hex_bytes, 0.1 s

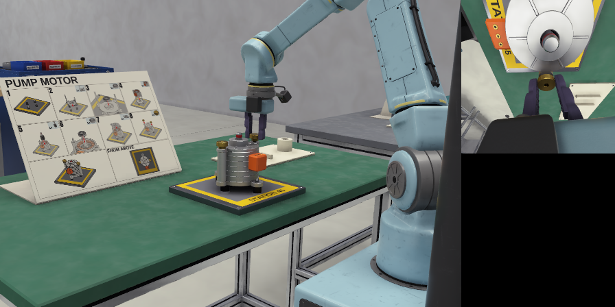R 76 244 1264, 0 100 0, -85 0 53, 24. Camera 382, 1 23 97, 100 -2 0

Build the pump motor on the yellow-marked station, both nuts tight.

81F807800802803A89C42
